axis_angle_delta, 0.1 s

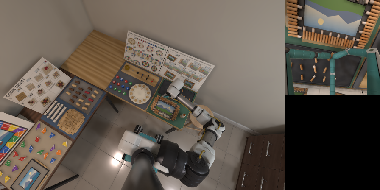R 515 -39 25, 2 5 -100, 39 92 5, 4, tips 0 -12 166, 6 3 167, -5 3 167. Camera 30 17 1178, 33 15 -93, 39 -92 0

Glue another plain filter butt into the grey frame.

position: -7.7 1.8 1.0; rotation: 0.57 -0.14 0.81 9.9; gripper: 0.0; thumb: 0.0 0.4 -0.2; index: -0.3 -0.2 -0.3; middle: 0.5 -0.3 -0.3
